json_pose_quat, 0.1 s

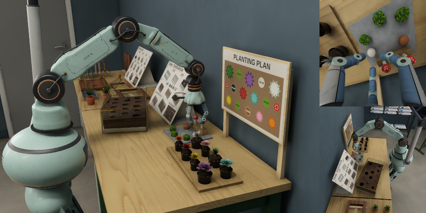R 603 -17 90, 0 0 -100, 78 63 0, 39, tips 0 -28 146, 23 13 147, -24 14 146. Base. Camera 60 -1293 626, 27 91 -32, 95 -30 -4
{"arm": {"position": [0.603, -0.017, 0.090], "rotation": [0.001, -0.432, -0.902, -0.001], "gripper": 0.039, "thumb": [0.000, -0.028, 0.146], "index": [0.023, 0.013, 0.147], "middle": [-0.024, 0.014, 0.146]}, "base": [0.000, 0.000, 0.000]}

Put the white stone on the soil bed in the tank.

{"arm": {"position": [0.607, -0.024, 0.079], "rotation": [-0.002, -0.433, -0.901, 0.000]}}
